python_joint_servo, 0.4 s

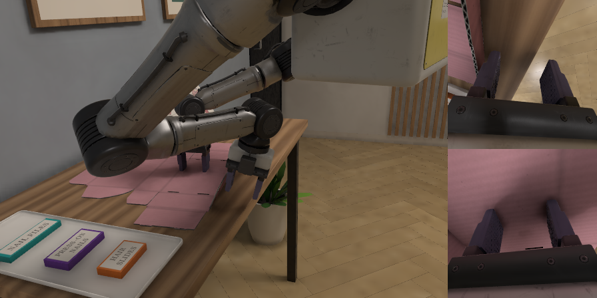R joints 58 19 -89 75 62 -74 -55, 528 -74 795, 0 0 -100, 91 42 0, 59. L joints 51 18 -104 120 34 -98 42, 281 20 827, 23 10 -97, -88 -41 -25, 54. Torso joints 406. Base. Camera -195 646 1207, 61 -72 -34, -78 -63 -5
right.servo_j([1.014, 0.334, -1.554, 1.317, 1.090, -1.288, -0.957])
right.gripper.move(0.059)
left.servo_j([0.884, 0.306, -1.822, 2.087, 0.588, -1.709, 0.738])
left.gripper.move(0.054)
torso.move(0.406)
base.move(0.000, 0.000, 0.000)

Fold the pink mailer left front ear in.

right.servo_j([1.004, 0.333, -1.560, 1.311, 1.085, -1.278, -0.959])
right.gripper.move(0.060)
left.servo_j([0.871, 0.315, -1.866, 2.128, 0.519, -1.761, 0.779])
